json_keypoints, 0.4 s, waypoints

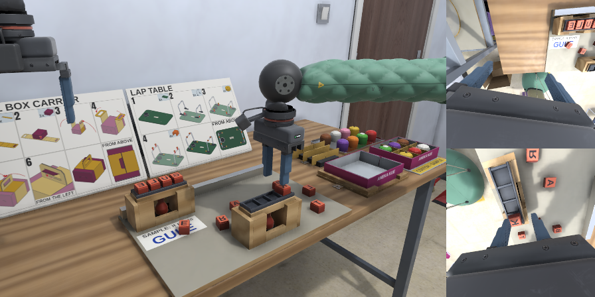R 710 0 917, 0 0 -100, 96 28 0, 44. L 681 455 1097, 0 0 -100, 0 -100 0, 110. Camera 122 310 1227, 89 -28 -35, -30 -95 -1
{"right": {"points": [710.4, 0.2, 1037.2, 679.5, -9.1, 917.3, 740.5, 8.9, 917.1]}, "left": {"points": [681.1, 455.2, 1216.9, 680.9, 390.1, 1097.0, 680.9, 520.1, 1096.9]}}

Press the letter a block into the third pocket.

{"right": {"points": [777.2, 61.9, 992.3, 745.5, 56.4, 872.4, 808.4, 65.7, 872.3]}, "left": {"points": [683.2, 456.5, 1215.0, 682.8, 391.3, 1095.1, 682.9, 521.3, 1094.8]}}
